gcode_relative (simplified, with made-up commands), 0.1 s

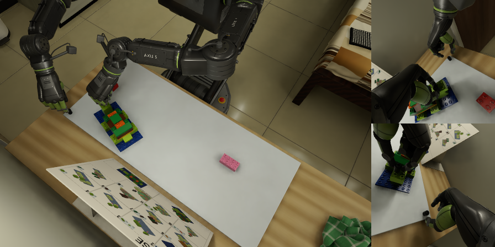R 643 -141 61, 1 0 -100, 62 78 0, 19, tips 15 23 124, 15 70 126, 6 44 74, -10 40 66, -22 39 60. L 556 -23 95, 0 1 -100, -96 27 0, 4, tips 15 -32 124, 16 -58 126, 7 -44 64, -10 -42 57, -22 -41 52. Base. Camera 808 480 877, -39 -25 -89, -58 81 3

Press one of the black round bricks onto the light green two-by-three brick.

T1 G91 G1 X0.0 Y0.0 Z0.0 A0.0 B0.0 C0.0 S18.4
T2 G91 G1 X-0.1 Y-0.1 Z-1.5 A0.0 B0.0 C0.0 S0.0
T2 M100 (index) 0.1 1.6 0.0
